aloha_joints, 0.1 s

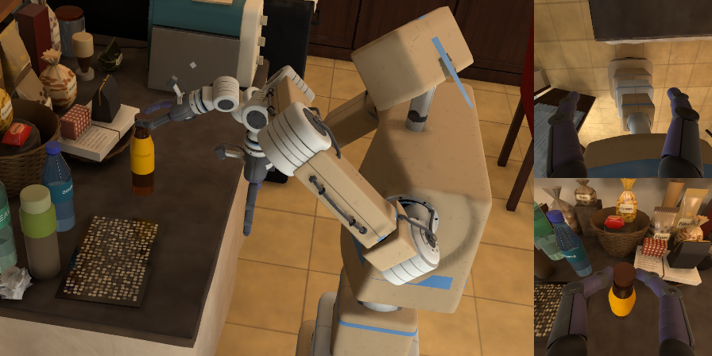R joints 35 10 -6 94 -13 -62 111, 652 -284 242, 89 1 -45, 1 -100 0, 26, tips 0 -20 146, 0 23 147. L joints 135 5 -103 104 -70 40 -78, 319 71 313, 0 0 -100, 0 -100 0, 126, tips 0 75 146, 0 -74 147. Torso joints 480. Camera 225 1213 1292, 5 -78 -62, -99 -13 9
[2.354, 0.080, -1.794, 1.813, -1.217, 0.690, -1.369, 1.00, 0.000, 0.075, 0.146, 0.000, -0.074, 0.147, 0.609, 0.169, -0.098, 1.640, -0.234, -1.089, 1.945, 0.21, 0.000, -0.020, 0.146, 0.000, 0.023, 0.147, 0.480]

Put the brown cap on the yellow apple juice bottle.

[2.354, 0.081, -1.794, 1.813, -1.217, 0.690, -1.368, 1.00, 0.000, 0.075, 0.146, 0.000, -0.074, 0.147, 0.633, 0.152, -0.078, 1.620, -0.269, -1.143, 1.945, 0.09, 0.000, 0.004, 0.135, 0.000, -0.014, 0.129, 0.480]
